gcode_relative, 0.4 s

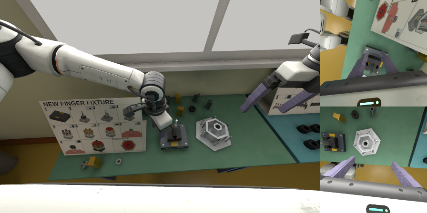R 379 -365 297, 0 0 -100, 0 -100 0, 128. L 357 14 155, 0 -3 -100, 84 54 -1, 52. Base. Head 1 52. Camera 145 1 601, 62 1 -79, 2 -100 0

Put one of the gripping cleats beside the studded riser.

T2 G91 G1 X-26.1 Y72.3 Z-11.6 A-0.9 B1.9 C25.5 S51.7
